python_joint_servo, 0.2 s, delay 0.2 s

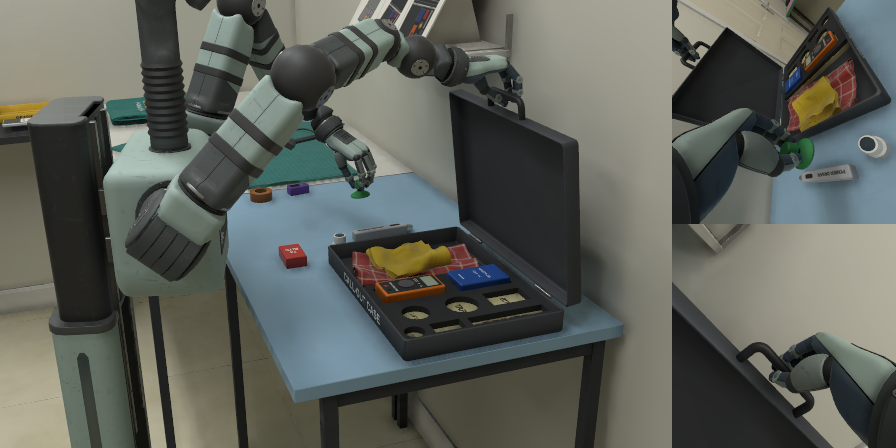R joints 139 -3 65 69 47 8 -24, 633 91 1157, 55 14 -82, 79 21 57, 0, tips 12 34 104, 18 46 105, 3 47 105, -10 47 102. L joints 164 9 -52 135 -56 -13 -79, 388 308 936, 24 2 -97, -69 70 -16, 13, tips 12 -25 104, 18 -50 106, 4 -52 105, -11 -45 102. Torso joints 613. Base. Camera 256 -1296 1484, 5 93 -37, 100 -6 -2
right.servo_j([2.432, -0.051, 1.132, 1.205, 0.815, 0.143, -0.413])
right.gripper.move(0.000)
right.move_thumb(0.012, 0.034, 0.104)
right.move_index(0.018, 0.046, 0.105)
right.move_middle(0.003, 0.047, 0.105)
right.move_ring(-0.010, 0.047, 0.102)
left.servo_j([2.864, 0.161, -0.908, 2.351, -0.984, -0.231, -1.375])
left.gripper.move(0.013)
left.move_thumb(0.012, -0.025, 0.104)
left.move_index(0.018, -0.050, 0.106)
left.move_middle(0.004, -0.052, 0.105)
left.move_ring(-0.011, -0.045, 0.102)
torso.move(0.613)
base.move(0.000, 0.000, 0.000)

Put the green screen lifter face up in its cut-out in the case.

right.servo_j([2.321, -0.153, 1.045, 0.965, 0.671, 0.163, -0.496])
right.move_thumb(0.013, 0.036, 0.103)
left.gripper.move(0.001)
left.move_thumb(0.014, -0.036, 0.101)
left.move_index(0.017, -0.044, 0.103)
left.move_middle(0.003, -0.049, 0.104)
left.move_ring(-0.011, -0.046, 0.102)
